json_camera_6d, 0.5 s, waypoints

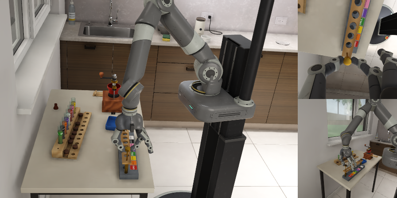R -91 206 1561, -8 87 48, 97 -6 25, 18, tips 0 -22 176, 30 95 176, 0 20 178, -30 94 176. Base. Camera 1059, 9 -89 -45
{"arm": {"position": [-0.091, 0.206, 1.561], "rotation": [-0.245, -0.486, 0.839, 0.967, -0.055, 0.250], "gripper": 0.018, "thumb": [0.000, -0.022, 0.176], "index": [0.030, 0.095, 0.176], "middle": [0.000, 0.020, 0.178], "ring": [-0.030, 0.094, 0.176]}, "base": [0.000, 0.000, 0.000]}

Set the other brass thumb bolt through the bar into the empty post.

{"arm": {"position": [-0.092, 0.218, 1.567], "rotation": [-0.245, -0.486, 0.839, 0.967, -0.054, 0.251], "gripper": 0.003, "thumb": [0.000, -0.007, 0.171], "index": [0.030, 0.094, 0.176], "middle": [0.000, -0.002, 0.169], "ring": [-0.030, 0.094, 0.176]}, "base": [0.000, 0.000, 0.000]}
